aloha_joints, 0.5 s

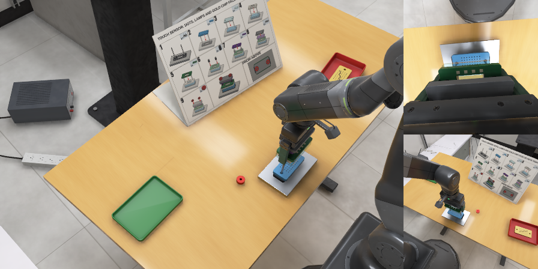R joints 8 25 111 0 44 -9, 401 -114 896, 0 0 -100, -1 100 0, 98. Torso joints 421. Base. Camera 133 565 1863, 40 -45 -80, -75 -66 0
[0.138, 0.439, 1.930, -0.005, 0.775, -0.149, 0.89, 0.421, 0.000, 0.000, 0.000]

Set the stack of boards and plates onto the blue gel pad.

[0.138, 0.468, 1.942, -0.006, 0.733, -0.148, 0.81, 0.422, 0.000, 0.000, 0.000]
